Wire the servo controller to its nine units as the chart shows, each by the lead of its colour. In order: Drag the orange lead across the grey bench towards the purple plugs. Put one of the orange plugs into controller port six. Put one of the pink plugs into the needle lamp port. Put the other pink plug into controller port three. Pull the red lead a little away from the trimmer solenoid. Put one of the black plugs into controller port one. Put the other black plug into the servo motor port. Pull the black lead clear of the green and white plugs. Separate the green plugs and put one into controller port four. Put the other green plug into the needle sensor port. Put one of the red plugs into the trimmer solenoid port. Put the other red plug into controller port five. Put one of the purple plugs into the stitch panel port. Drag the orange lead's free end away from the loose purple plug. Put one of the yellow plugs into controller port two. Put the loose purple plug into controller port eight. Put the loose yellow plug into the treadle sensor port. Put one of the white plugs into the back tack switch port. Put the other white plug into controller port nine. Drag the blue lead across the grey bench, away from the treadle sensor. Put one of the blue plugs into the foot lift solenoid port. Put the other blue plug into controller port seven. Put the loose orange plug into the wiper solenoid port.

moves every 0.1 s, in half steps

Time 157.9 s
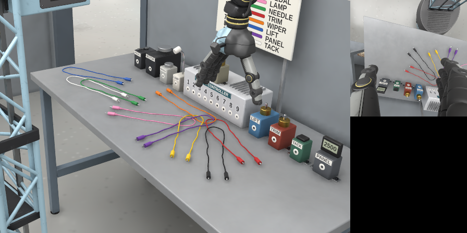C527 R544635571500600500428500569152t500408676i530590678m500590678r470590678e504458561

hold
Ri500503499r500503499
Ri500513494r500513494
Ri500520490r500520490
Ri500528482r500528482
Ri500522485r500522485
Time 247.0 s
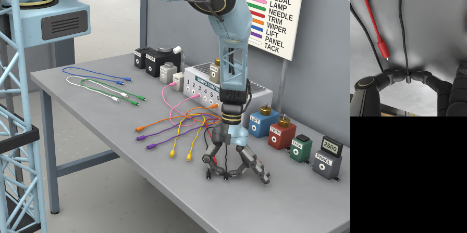C527 R550716582499598479597497478010t500481656i530623658m500514659r470625657e525556533

Rt500503498i500499501m500492495r500496503
R500510500t500509495i500496504m500483490r500493506
R500508500t500513494i500492507m500478487r500493506
Rt500512495i500490508m500480488r500492506
Rt500513495i500491507m500479488r500492506
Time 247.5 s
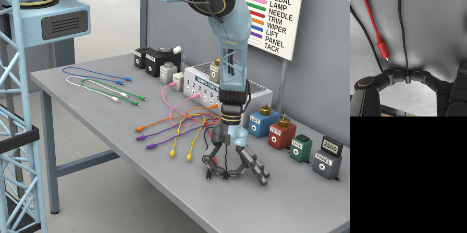C527 R550717582499598479597496478006t500483655i530623659m500512658r470618663e524556532

Ri500491507m500479487r500492506
Ri500492506r500492505
Ri500499501r500498501
Ri500508493m500478486r500513490
Ri500510491r500514490
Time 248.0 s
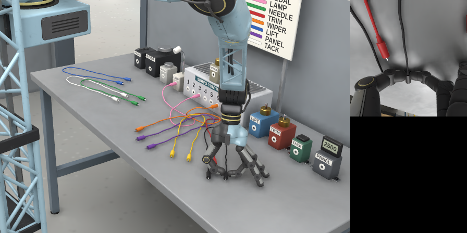C527 R550716582500598479597496478006t500483655i530623659m500512659r470612667e524556533

Ri500512488r500513489
Ri500503497r500507494
Ri500497503
Ri500495505
Ri500496504
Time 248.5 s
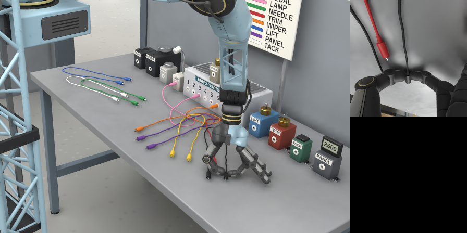C527 R550716582499598479597497478006t500483655i530628654m500512659r470626655e524556532

hold
hold
R500488500
R500466500
R500428500e494442489
R496400504500498500500e489420485
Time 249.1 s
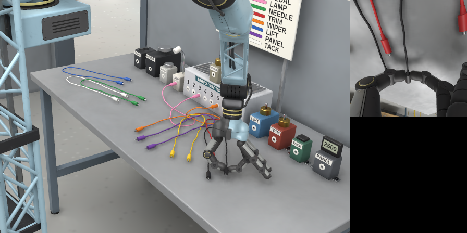C527 R550709582499598479597497478005t500483656i530626655m500512659r470626656e524550531

R492384517500490500500e487404491
R486386536500480500500e489406506
R475412564499466499500e497426527
R465440587500454497500e507448549
R459468600500448497500e515472564
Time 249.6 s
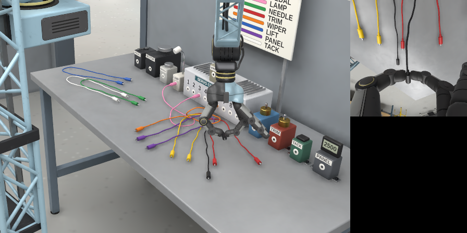C527 R545685594506598480600494501005t500483656i530626655m500512659r470626656e522529535

R457486604500444497500e519490574
R456496603500444497500e519500574
R456500603503444497500e517502574
R454500602503444497500e514504574
R453500600503444497500e512504570
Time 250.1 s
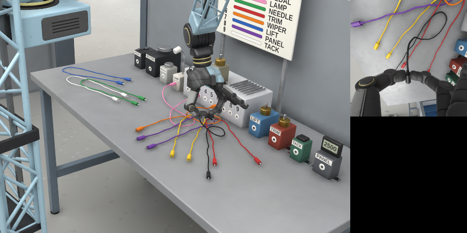C527 R534683621518597487586491550005t500483656i530626655m500512659r470626656e527528555

R453500600504444496500e511508566
R454500599505444497500e508506566
R453500597504446498500e506504568
R451500599504446498500e504506571
R450500600506444500500e501504568
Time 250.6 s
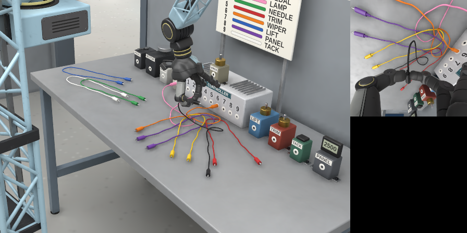C527 R521683647524597501550487585005t500483656i530626655m500512659r470626656e529529574

R450500598506444500500e498504568
R450500598506444500500e496504567
R451504599506444500500e495504568
R453508600507444501500
R454510599507446501500
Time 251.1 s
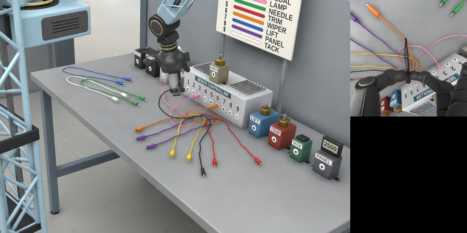C527 R508684673520597517502483598005t500483656i530626655m500512659r470626656e527530593

R457516599506446503500
R460524598506444503500
R468538598506446503500
R478550596504450504500
R498560592504456504500
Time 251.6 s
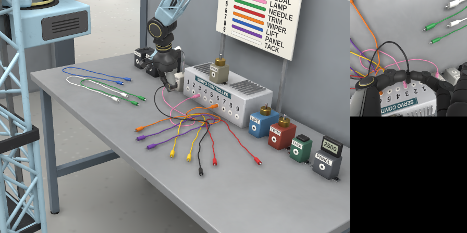C527 R498692699507596527455478587005t500483656i530626655m500512659r470626656e522534617

R513562587503464503500
R529556572503476503500
R544542561501488501500e470526567
R548530543503496500500e494538522
R538520526e510538492
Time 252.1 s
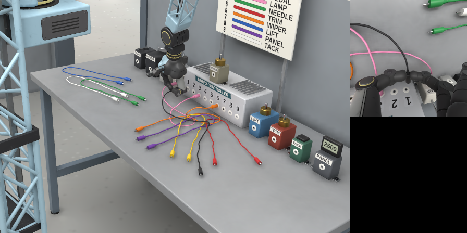C527 R506705718500595530440476576005t500483656i530626655m500512659r470626656e514541636

R523512513e509528490
R510502507500500500500
hold
hold
hold
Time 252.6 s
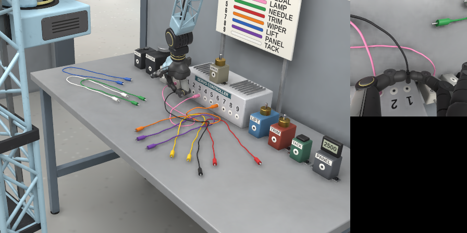C527 R509706719499595530439476576005t500483656i530626655m500512659r470626656e516545635

hold
R510502507500498500500
R522504512500496500500
R523504513
R518502510500498500500
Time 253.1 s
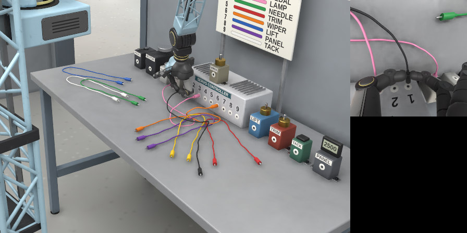C527 R512707721499595530438476575005t500483656i530626655m500512659r470626656e517548633

R509500508
R506500505
hold
hold
hold
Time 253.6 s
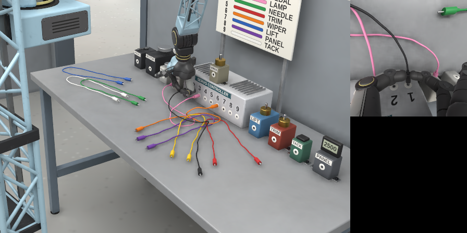C527 R514707723499595530438476574005t500483656i530626655m500512659r470626656e517549632

R501500501
R504502504
R506502505
R504502504
R504502504
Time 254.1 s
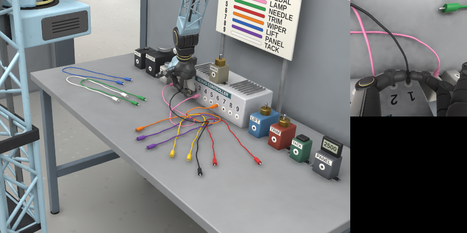C527 R515708724499595530438476575005t500483656i530626655m500512659r470626656e517550632

R507500507
R508498510500498500500
R509498514501496499500
R509498516503496497500
R509496516503496497500
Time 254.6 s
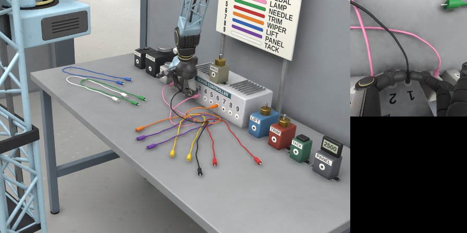C527 R516708725499595530436476573005t500483656i530626655m500512659r470626656e518552632

R509496514
hold
hold
hold
R503498503t500510495m500483490
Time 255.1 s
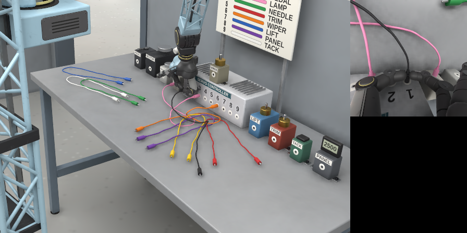C527 R516708726499595531436476573005t500483657i530626655m500511659r470626656e517552632

R501500499t500503498m500494497
Rt500499500m500499500
R499498499m500501500
R493484493t500499500
R484464488t500499500m500500499
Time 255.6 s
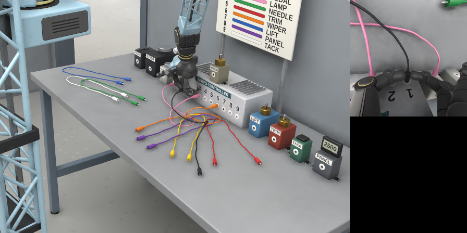C527 R516706725499595531435476572008t500481657i530626655m500513660r470626656e517550632

R468440476t500497500m500503500e496428496
R454426461500502500500t500493500i500499501m500508500e489404498
R466444448499510499500t500494501m500509501r500499501e488414495
R484472440497518500500t500497501e507460471
R495492437497522500500i500499501e527494443
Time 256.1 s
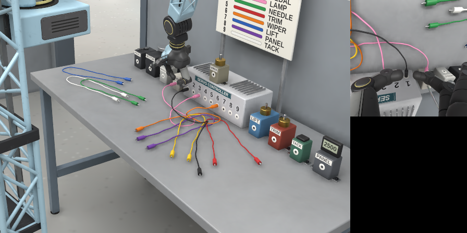C527 R508693715502595531440477577022t500476657i530626656m500521660r470626656e516531630

R502494429499524499500e533506430
R504494412499534499500e539512409
R510496393497544497500e544524389
R515498382498548496500e539524385
R519500380498548496500e527514401
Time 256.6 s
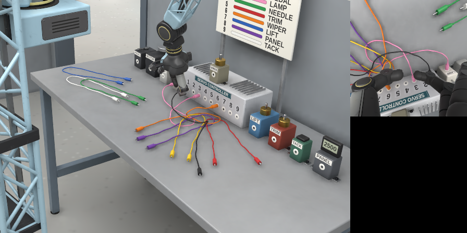C527 R510691691514595526468479592023t500476658i530625657m500522660r470625657e526535605

R516502383497548497500e519508413
R518502384494548497500
R521504381494550497500
R521504381494550497500
R522504383494548497500
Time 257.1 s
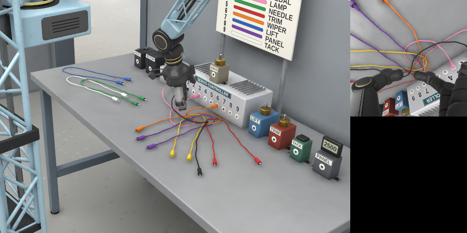C527 R516692660525596515511482598023t500476658i530625657m500522660r470625657e530538581

R521504384494548497500
R519506383494548500500
R522506383494550500500e496510415
R522506383494550500500e493508415
R521506384494548500500e490502418
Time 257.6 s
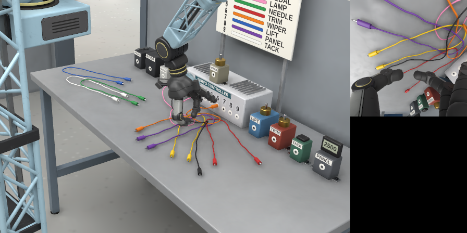C527 R522693629528596499553486584023t500476658i530625657m500522660r470625657e530540558

R522506386494548500500e486502423
R521508384494548500500e483504420
R522510383494548500500
R521512387495548503500
R518518403496542502500
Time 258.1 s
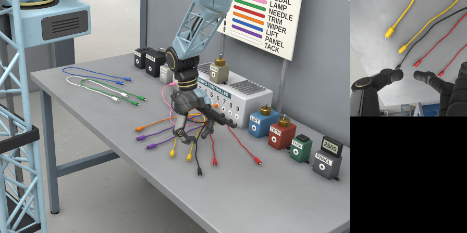C527 R527696598523596484584489554023t500476658i530625657m500522660r470625657e525541537

R516524423496532502500e485516448
R507528453499518501500e491524471
R505528480499508501500e500522492
R500518497
R499506501499500499500
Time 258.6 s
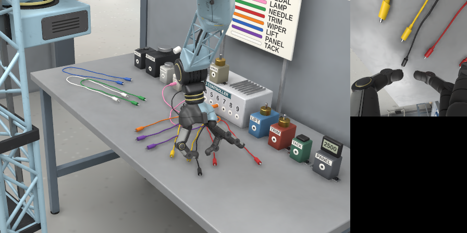C527 R529702587518596479592491539023t500476658i530625657m500522660r470625657e523545530

hold
hold
R500512500500502500500
R497524500500506500500
R496538499500508500500
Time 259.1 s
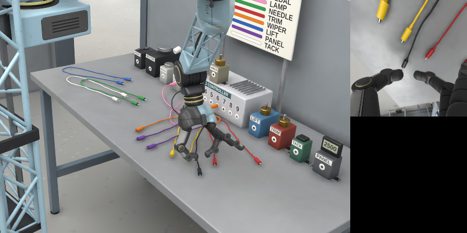C527 R529704587518596478592491538023t500476658i530625657m500522660r470625657e523548530

R494544500500508500500
R497546500500506500500e501548499
R497544500
R499532499
R500520500
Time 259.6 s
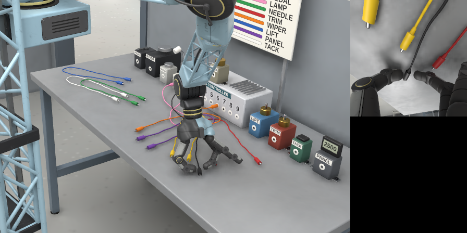C527 R528715587517596477594491533023t500476658i530625657m500522660r470625657e524558531

hold
Rt500499501
R501506501
Rt500498502
Rt500500502m500498500
R501504501t500504502m500495500
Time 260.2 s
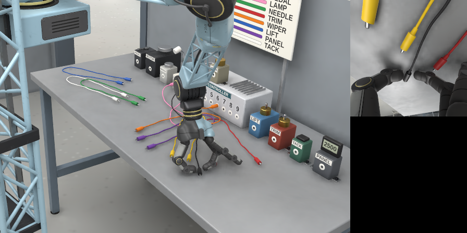C527 R528716587517596477594492534021t500477656i530625657m500521660r470625657e524558531

R500502503
R501504501m500495500
R501508501t500503501m500495500
Rm500495500
Rt500502501m500495500
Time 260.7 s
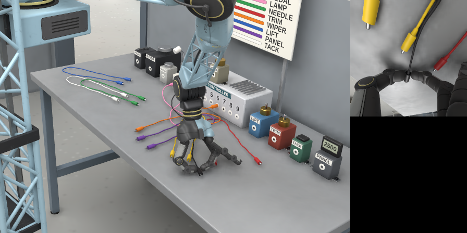C527 R528716587517596478594492534010t500481656i530625657m500514660r470625657e524559531

R504508501t500499500i500499501m500496497r500499501
Rt500505497i500496503m500487492r500496504
R501506501t500511494i500492506m500479486r500492507
Rt500513494i500492506m500479487r500491508
Rt500514494i500492506m500479488r500492507
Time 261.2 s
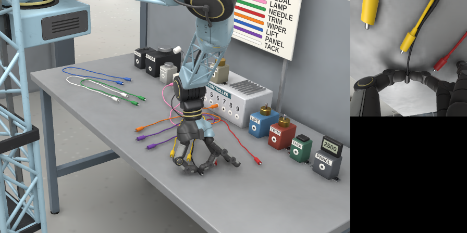C527 R528716587517596478594492534006t500482655i530618662m500511658r470617663e524559531

Ri500492506r500491507
Ri500492505m500478487r500493505
Rt500514493i500492505
Ri500507494r500505496
Ri500512490r500508494
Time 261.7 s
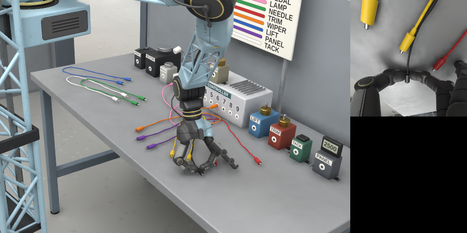C527 R528716587517596478594491534006t500482656i530617663m500511659r470612667e524559531

Ri500513489r500509493
Rt500512495i500508493r500509492
Ri500503498r500508493
Ri500500501r500508493
Rt500512494
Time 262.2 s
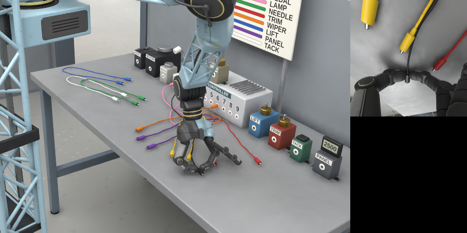C527 R528716587517596478594491534006t500482656i530627654m500511659r470625657e524559531

hold
hold
hold
R500488500
R500464500
R501426501e495436490
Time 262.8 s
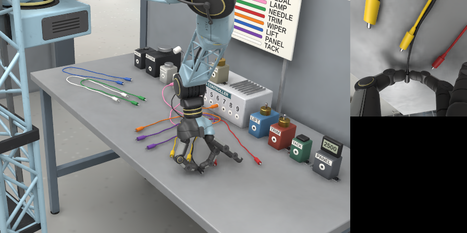C527 R528713587517596478594491534006t500482657i530626656m500511660r470626656e524556531

R500396506e491410486
R495382520500496500500e490396493
R492384541500490500500e494398516
R487404574500480500500e504422547
R481432602500472500500e514454569
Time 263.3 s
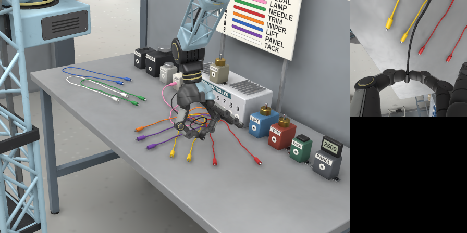C527 R527685595520596480591490541006t500482657i530626656m500511660r470626656e522532533

R477458619501468499500
R477476624501466499500
R475488626503466500500e523508594
R474496627504464498500e520514591
R473498626504464498500e516518593
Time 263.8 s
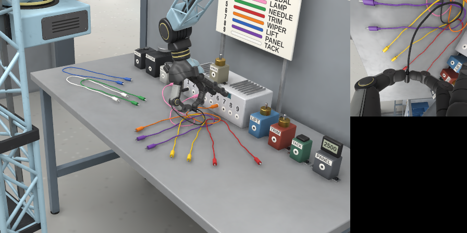C527 R521679627526596489574488566006t500482657i530626656m500511660r470626656e528531557

R473500626504466498500e512518594
R471500625504466498500e508516593
R468500625504464498500e504514595
R464500624504464498500e501512592
R463500622506464500500e495514589
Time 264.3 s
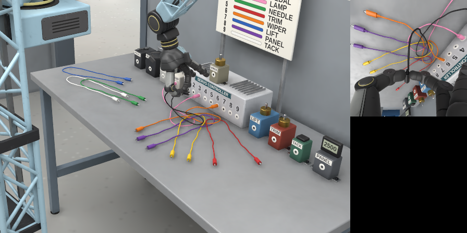C527 R513679660529596500549485586006t500482657i530626656m500511660r470626656e530535583

R460498620506464500500e491512588
R457498617506466500500e489514584
R452498619506466500500e486514584
R451500617504464501500e483514582
R449500616504464501500e479514583
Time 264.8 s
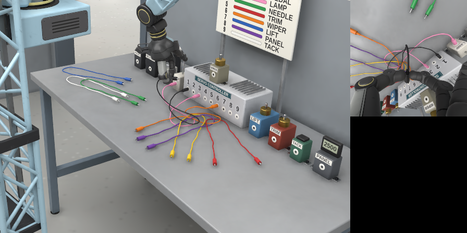C527 R501679692527595513519482596006t500482657i530626656m500511660r470626656e526538606

R448498617506464500500e477512579
R449498616506464500500e473512581
R450500616506466503500e471516577
R450500616506466503500e470516572
R450500616506464503500e467520573
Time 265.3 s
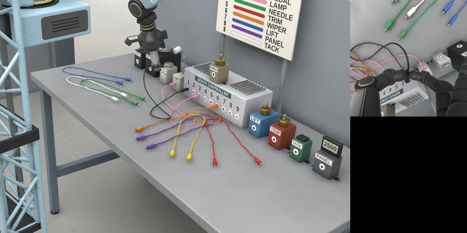C527 R488679723520595523488479597006t500482657i530626656m500511660r470626656e519542628

R447500616504464501500e464520573
R448504615504466501500e463522569
R442520609504466504500e461536567
R437534602504466504500e457546569
R433550590506466503500
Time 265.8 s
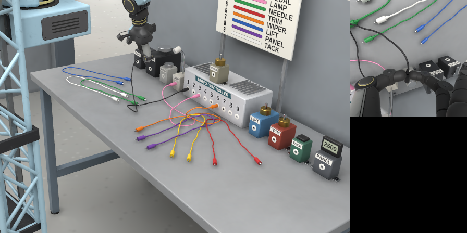C527 R473682752510595531459476588006t500482657i530626656m500511660r470626656e508549648

R429568576506468503500
R436580571503472503500e453582552
R454586569503476503500e452590548
R495576565504484501500e462580530
R533558556503490500500
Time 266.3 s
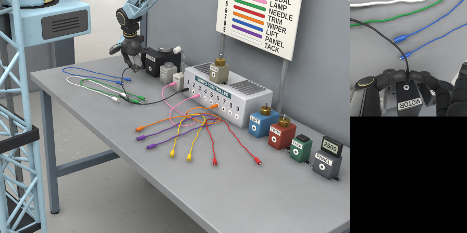C527 R459702772500594534440473575006t500482657i530626656m500511660r470626656e495569662

R545532540
R537518522
R519508509
hold
hold
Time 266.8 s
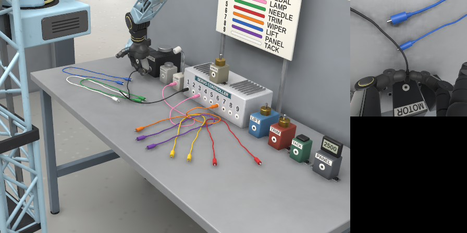C527 R466707778500594534439473574006t500482657i530626656m500511660r470626656e492576664

hold
R510504509497500500500
R521506519494498500500
R524506519494498500500
R519500512
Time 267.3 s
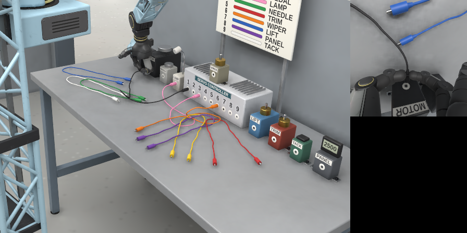C527 R469708781499595531438475574006t500482657i530626656m500511660r470626656e490579665

R510498507
R504500504501500499500
hold
hold
R501498499
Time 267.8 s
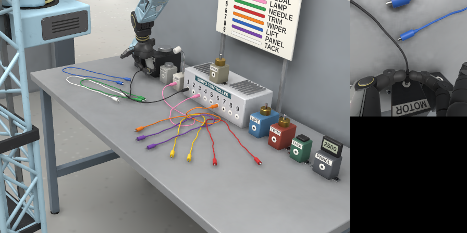C527 R471708782500595532438475574006t500482657i530626656m500511660r470626656e489579665

hold
hold
hold
R500502503
R502504504
R503504505
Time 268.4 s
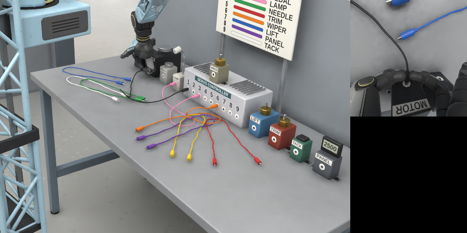C527 R471709782500595532438475574006t500482657i530626656m500511660r470626656e489580666

R504502504
R507500504
R509500505e500512497
R510498509500498500500
R512498511500494500500
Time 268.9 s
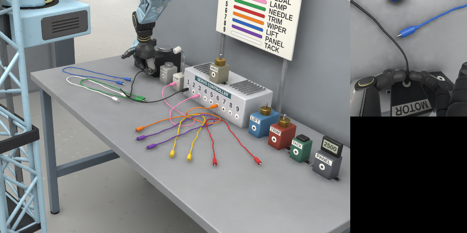C527 R472709783500595531437475574006t500482657i530626656m500511660r470626656e488582665

R513498512500494500500
R515498513
hold
R512496511
hold
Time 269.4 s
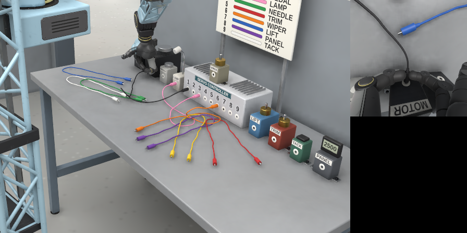C527 R473709784499595531436475573005t500482657i530626656m500510659r470626656e487583666

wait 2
R509496511
R511494512
R512494514
hold
Ri500501499
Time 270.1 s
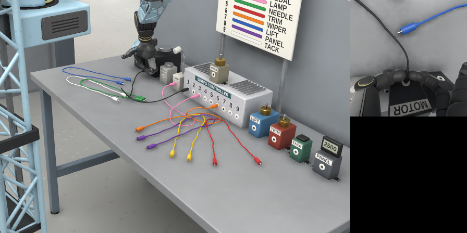C527 R473709785499595531436475572006t500481657i530626656m500510659r470626656e487583666

hold
Rr500501499
Rr500502498
R506496508r500503497
R500494503m500486492r500502498
R490494496
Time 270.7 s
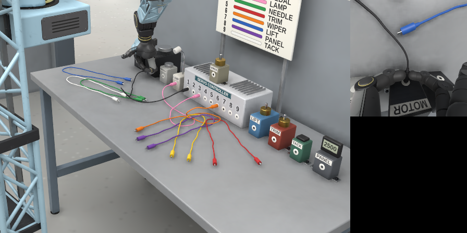C527 R473709784499595531436475573006t500481658i530626655m500510660r470628654e488582666

R479496487500498500500r500498502
R469496480t500513493
R471494482e510488495
R482496487t500511494
R490502491m500484490
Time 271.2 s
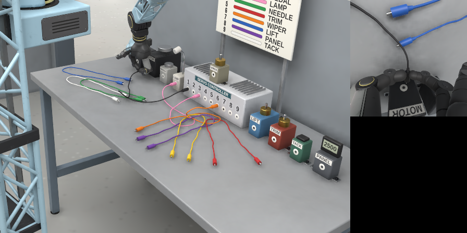C527 R467708781499595532435475572005t500483657i530626655m500511660r470626656e490579665

R494500495
R497500497
hold
hold
R488494495
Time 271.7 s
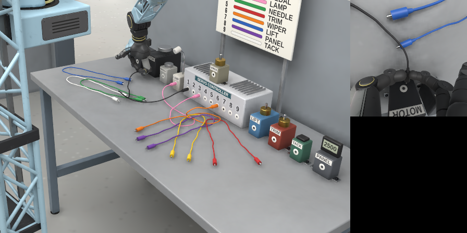C527 R466708780499595531435475572005t500483658i530626655m500511660r470626656e490579665

R473490494500502497500
R451494513495506490500
R435500533492512485500e424492563
R429508543489512482500e405506570
R440510540491512484500e404514565
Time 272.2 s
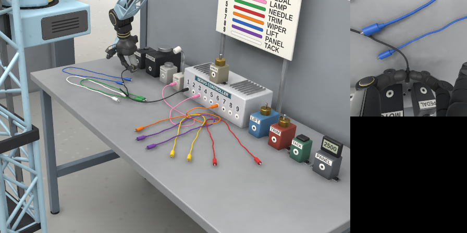C527 R453709786510596525439486578005t500483658i530626655m500511660r470626656e477576676

R458506529494508486500e424512545
R471502520497506492500
R486500509
R495500503500500497500
hold
